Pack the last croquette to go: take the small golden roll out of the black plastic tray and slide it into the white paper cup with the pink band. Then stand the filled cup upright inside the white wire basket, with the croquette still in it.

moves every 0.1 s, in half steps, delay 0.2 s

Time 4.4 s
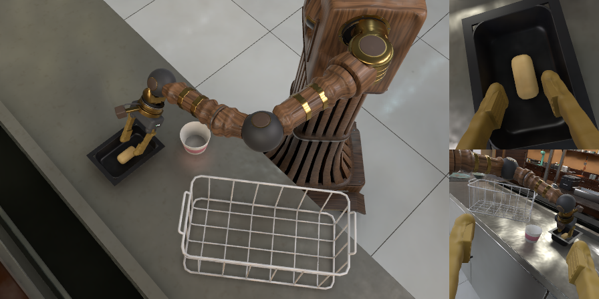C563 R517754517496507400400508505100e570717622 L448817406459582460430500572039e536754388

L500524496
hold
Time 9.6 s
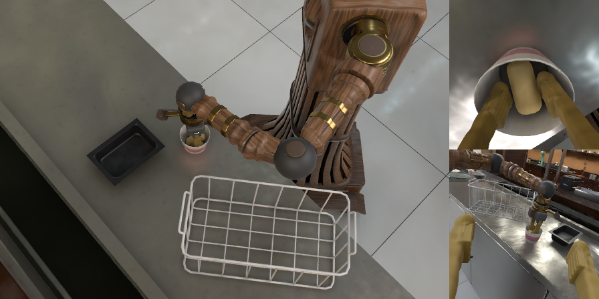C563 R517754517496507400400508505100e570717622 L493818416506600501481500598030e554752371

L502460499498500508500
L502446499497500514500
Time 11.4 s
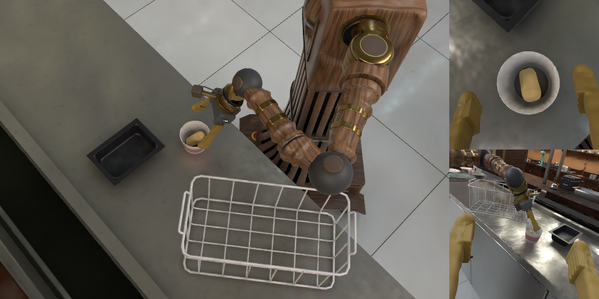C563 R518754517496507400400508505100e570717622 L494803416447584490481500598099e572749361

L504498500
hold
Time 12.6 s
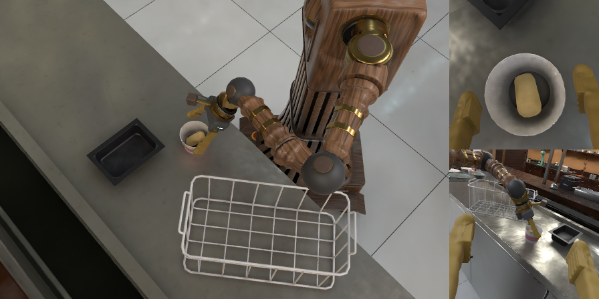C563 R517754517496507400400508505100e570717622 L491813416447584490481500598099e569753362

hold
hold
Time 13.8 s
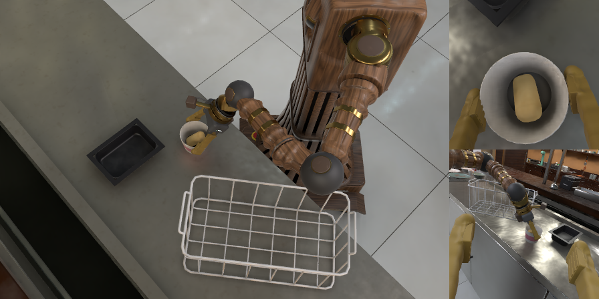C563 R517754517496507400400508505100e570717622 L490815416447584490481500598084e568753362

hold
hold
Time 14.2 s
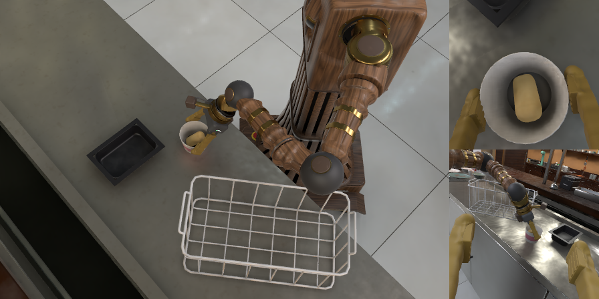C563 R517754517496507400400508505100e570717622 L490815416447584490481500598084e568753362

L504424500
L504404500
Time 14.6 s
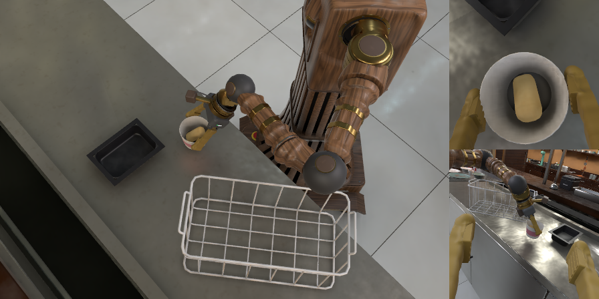C563 R517754517496507400400508505100e570717622 L490804416447584490481500598084e570750362

L517392452500490500500
L524402431500486500500
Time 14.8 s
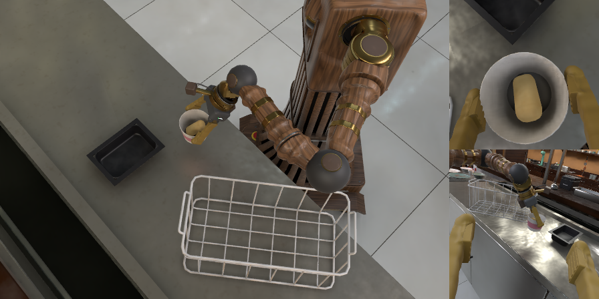C563 R517754517496507400400508504100e570717622 L491793414447584489480500598084e572747361

L527416415500484500500
L531426406500482500500
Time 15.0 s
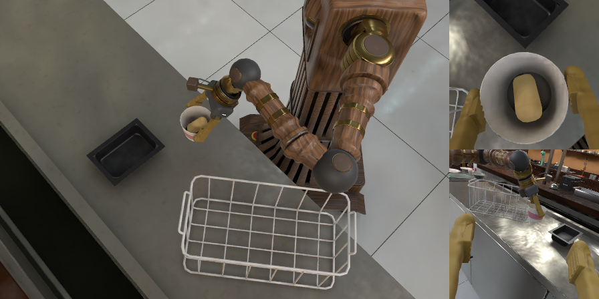C563 R517754517496507400400508504100e570717622 L493784408447584487476500597084e576745359

L533442397500482500500
L535456389500482500500
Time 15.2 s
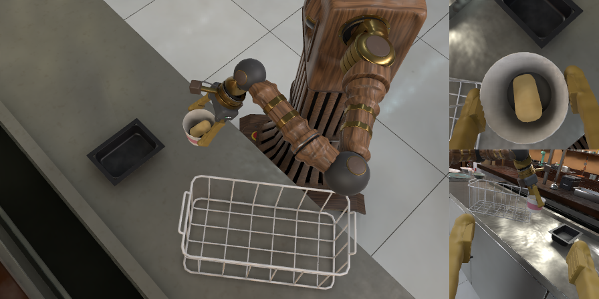C563 R517754517496507400400508504100e570717622 L495777400448584485471500596084e583744358

L536468384498482501500
L538478383498484501500
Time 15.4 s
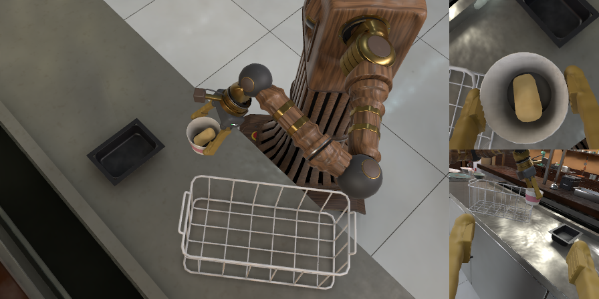C563 R517754517496507400400508504100e570717622 L498773390449584482466499594084e589745356

L540488382498484501500
L540494382500484500500
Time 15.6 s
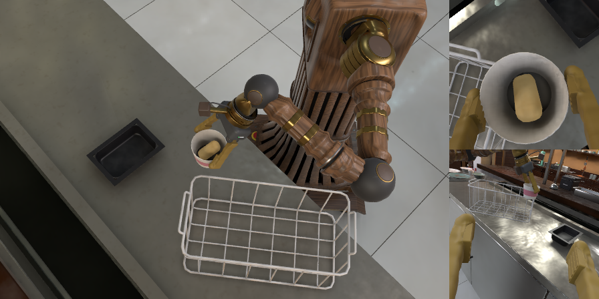C563 R517754517496507400400508504100e570717622 L502771379450584479461500592084e596747356

Re474496485 L538496383500484500500e526502500
L537498385500484500500
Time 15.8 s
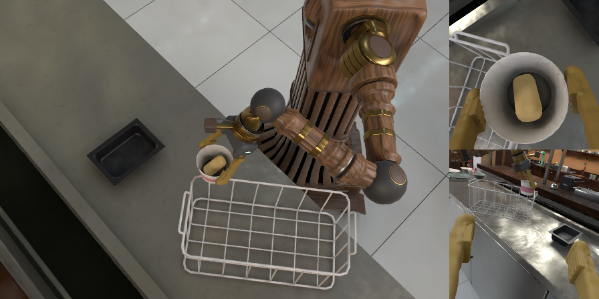C563 R517754517496507400400508504100e570717622 L505770369451584477457499590084e603749355

L533498397497486499500
L529498414498488501500
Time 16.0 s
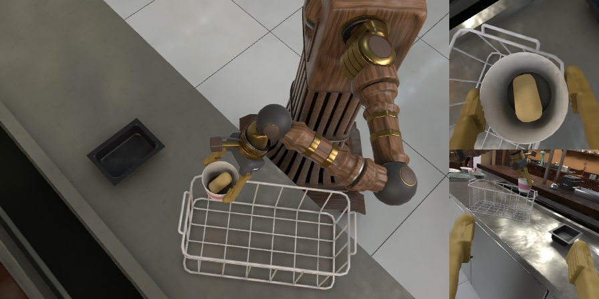C563 R517754517496507400400508505100e570716622 L508770358452584475452499588084e608750356

L522496437498490501500
L515498460
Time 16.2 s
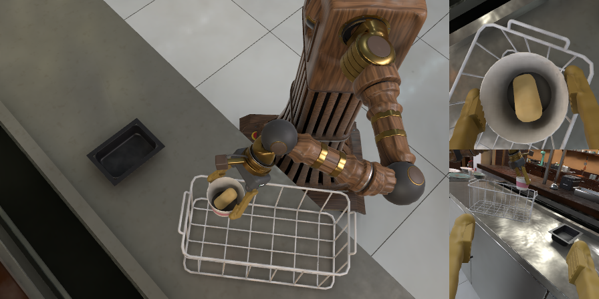C563 R518754517496507400400508505100e570716622 L511770350453584472449500586084e611751356

L509498480
hold
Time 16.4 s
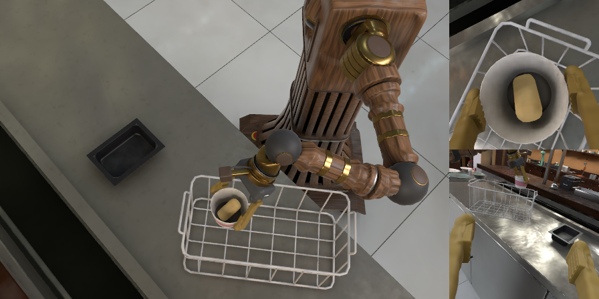C563 R518754517496507400400508505100e570716622 L512770345454584471447500585084e613751356

hold
hold
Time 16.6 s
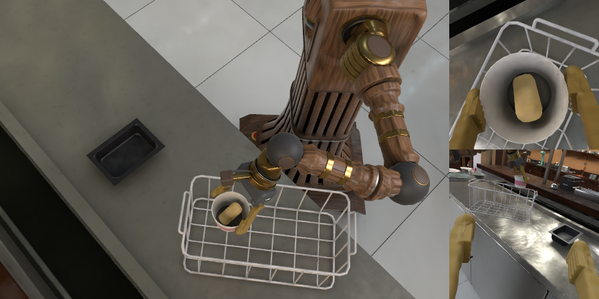C563 R517754517496507400400508505100e570716622 L513770344454584471447500585084e613751356

L504518502
L504544502
L506576501
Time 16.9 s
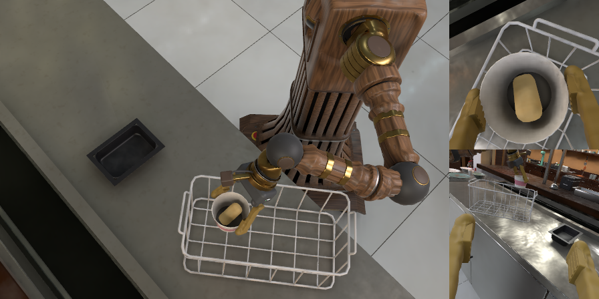C563 R517754517496507400400508505100e570716622 L513770344454584471447500585084e613751356

L507596503
L505612504
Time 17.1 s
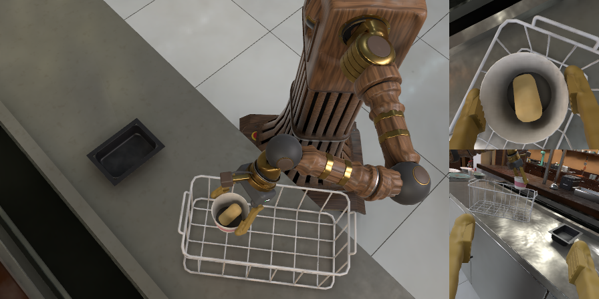C563 R517754517496507400400508505100e570716622 L513775345454584471447500585084e615752357

L507618503
L506612501e471488495
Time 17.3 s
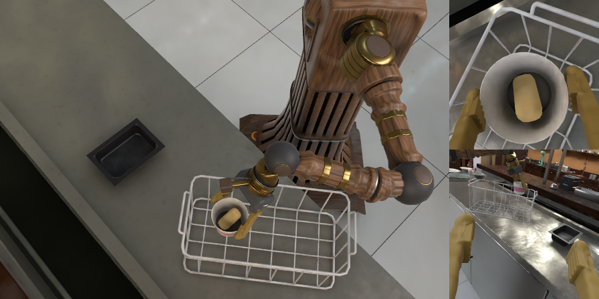C563 R518754517496507400400508505100e570716622 L513785345454584471447500584084e617752357

L506600501
L504582500
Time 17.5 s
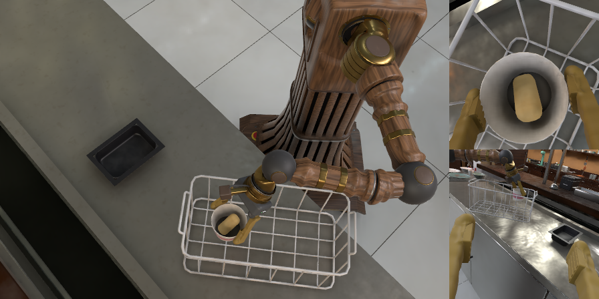C563 R517754517496507400400508505100e570716622 L513796345454584471447500585084e618752357

L503564501
L503544501
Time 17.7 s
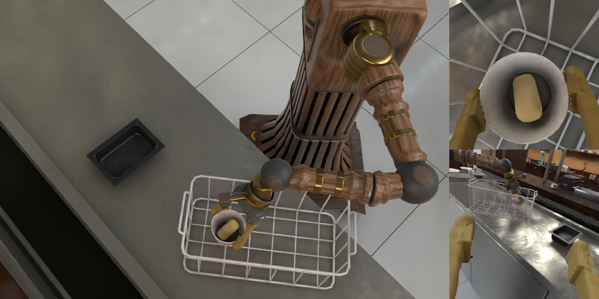C563 R517754517496507400400508505100e570716622 L513805345454584471447500585084e618751357

L506528501
L504514500
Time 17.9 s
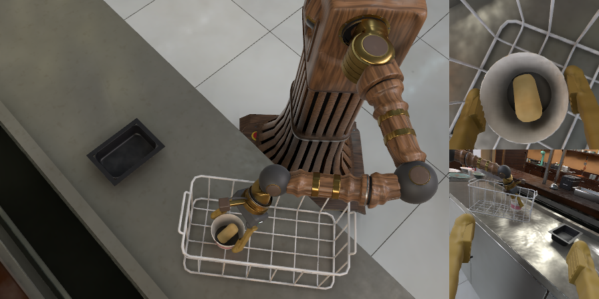C563 R517754517496507400400508505100e570716622 L513811345454584471447500585084e617751357

hold
hold
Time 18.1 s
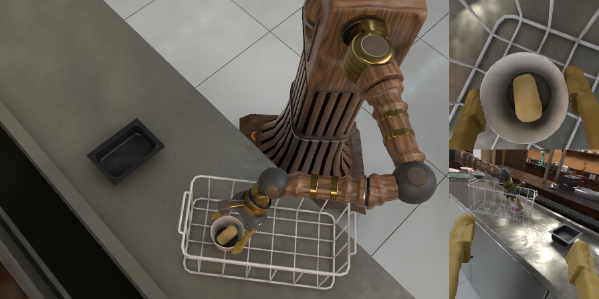C563 R517754517496507400400508505100e570716622 L513813345454584471447500585084e617751357

hold
L503498501500500500516
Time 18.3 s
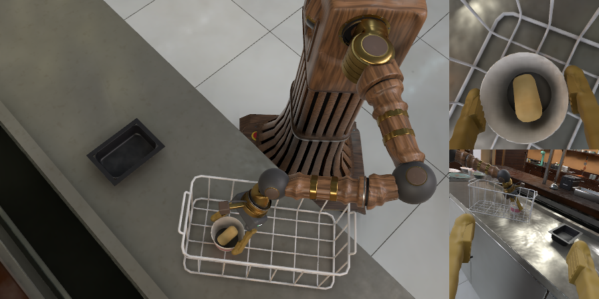C563 R517754517496507400400508505100e570716622 L513814345454584471447500585084e617751357

hold
hold
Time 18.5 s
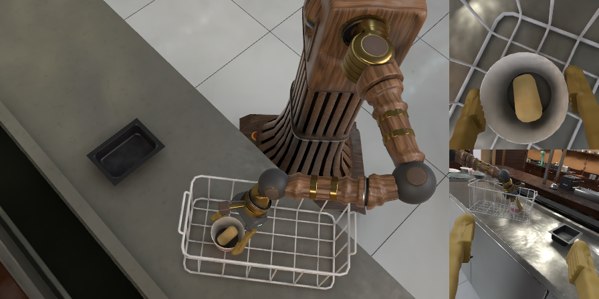C563 R517754517496507400400508505100e570716622 L513814345454584471447500585085e617751357

hold
L503488498
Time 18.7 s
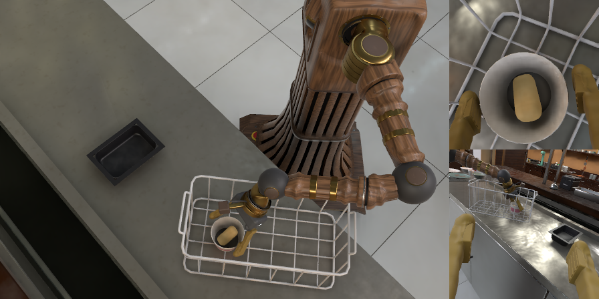C563 R517754517496507400400508505100e570716622 L513814345454584471447500585100e617751357

L503470498
L504448500
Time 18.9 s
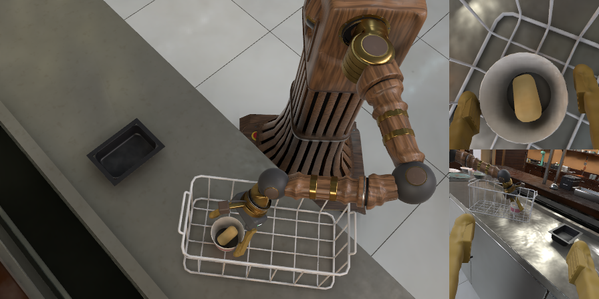C563 R517754517496507400400508505100e570716622 L513813345454584471447500585100e617751357

L503432501
L503414501
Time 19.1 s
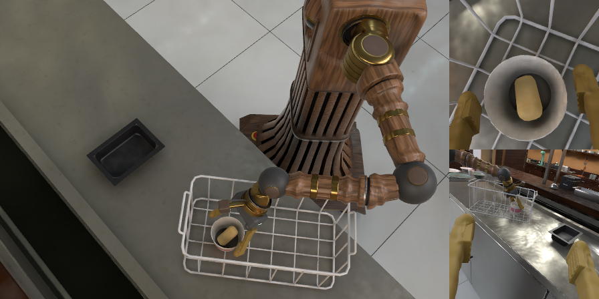C563 R517754517496507400400508505100e570716622 L513809345454584471447500585100e617752357

L503396501
L507384500
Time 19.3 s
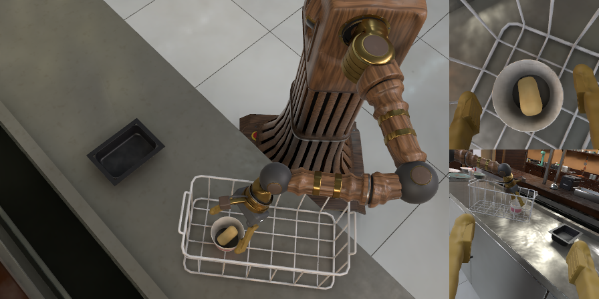C563 R518754517496507400400508505100e570716622 L513802345454584471447500585100e618752357

L512380504
L516388507
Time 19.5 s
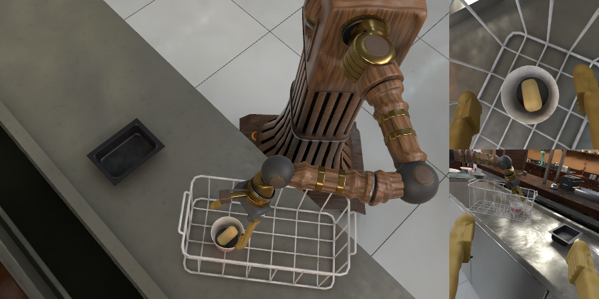C563 R517754517496507400400508505100e570716622 L513792345454584471447500585100e618752357

L517404508
L516426507
